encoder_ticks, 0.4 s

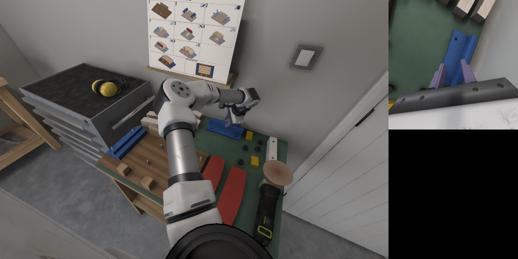R joints -40 107 114 85 96 71 12, 872 95 116, 25 34 -91, 80 45 39, 36. Torso joints 668. Base. Head 22 45. Camera 245 30 662, 66 27 -71, 37 -93 0
1592,3264,3347,3017,3144,2859,2184,36,668,0,0,2048,2298,2559

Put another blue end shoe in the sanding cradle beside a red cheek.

1660,3240,3363,2913,3147,2857,2410,36,668,0,0,2048,2297,2559
